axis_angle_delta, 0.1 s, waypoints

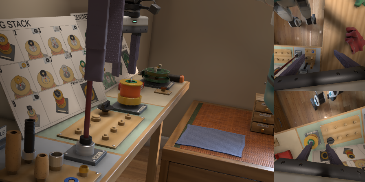R 492 -342 130, 0 0 -100, 58 82 0, 60. L 453 238 264, 0 0 -100, 0 100 0, 128. Base. Camera 355 807 380, 8 -96 -26, -99 -11 10

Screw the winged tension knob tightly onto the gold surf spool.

right position: 3.3 4.8 -2.9; rotation: 0.05 -0.04 -1.00 1.6
left position: 0.0 0.0 0.0
base: 0.0 0.0 0.0
